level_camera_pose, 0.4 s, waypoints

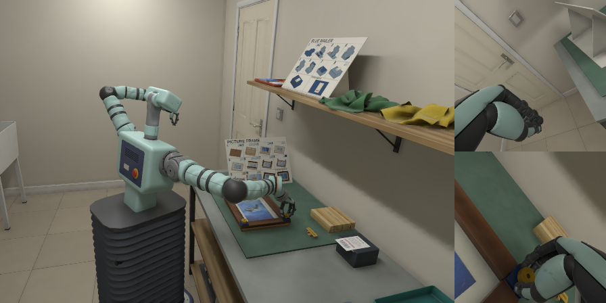R 320 739 1263, -1 100 -1, 90 1 43, 20, tips 12 23 105, 20 54 105, 5 57 105. L -316 479 1884, 1 100 0, -76 1 -65, 0, tips 12 -36 104, 20 -41 105, 6 -43 105. Base. Camera 1635, 2 33 95, 100 -5 0
R580685566499600499590501543020t500500500i500500500m500500500 L421620721501600500424501435000t500500500i500500500m500500500 B500500500

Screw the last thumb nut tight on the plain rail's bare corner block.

R580685566500600500592500461003t502505499i499495499m500497500 Lt500497499i499502500m500502499
